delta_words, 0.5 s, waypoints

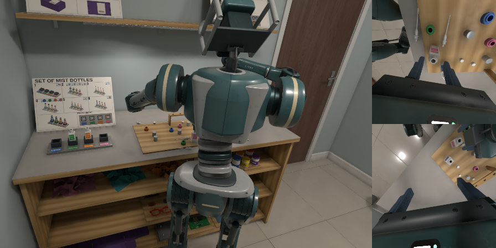R 229 407 1161, 0 100 0, -99 0 17, 110. L 88 550 1096, 11 99 1, -8 0 100, 47. Base. Camera 663, 3 44 90, 100 -8 0

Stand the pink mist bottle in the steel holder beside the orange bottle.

L right 5 down 54 ccw 1 close 4 B499500500
